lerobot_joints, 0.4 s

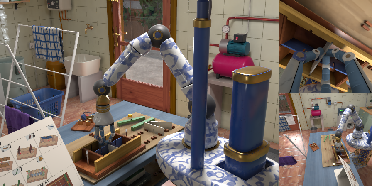R joints -15 31 33 112 -20 42 136, 370 292 80, -3 4 -100, 23 -97 -5, 5, tips 0 -13 147, 7 6 146, -7 6 147. Torso joints 508. Base. Camera -812 1000 785, 75 -58 -33, -62 -78 -2
{"j1.pos": -14.8, "j2.pos": 30.8, "j3.pos": 33.1, "j4.pos": 112.3, "j5.pos": -19.8, "j6.pos": 42.5, "j7.pos": 135.7, "grip.pos": 4, "thumb_x.pos": 0.0, "thumb_y.pos": -12.9, "thumb_z.pos": 146.7, "index_x.pos": 7.4, "index_y.pos": 5.7, "index_z.pos": 145.8, "middle_x.pos": -7.3, "middle_y.pos": 5.7, "middle_z.pos": 146.6, "t1.pos": 507.7, "forward.pos": 0.0, "left.pos": 0.0, "turn_left.pos": 0.0}

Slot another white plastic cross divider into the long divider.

{"j1.pos": -14.8, "j2.pos": 30.8, "j3.pos": 33.0, "j4.pos": 112.3, "j5.pos": -19.8, "j6.pos": 42.5, "j7.pos": 135.7, "grip.pos": 6, "thumb_x.pos": 0.0, "thumb_y.pos": -13.7, "thumb_z.pos": 145.9, "index_x.pos": 10.2, "index_y.pos": 7.1, "index_z.pos": 145.2, "middle_x.pos": -11.3, "middle_y.pos": 7.1, "middle_z.pos": 145.8, "t1.pos": 507.7, "forward.pos": 0.0, "left.pos": 0.0, "turn_left.pos": 0.0}
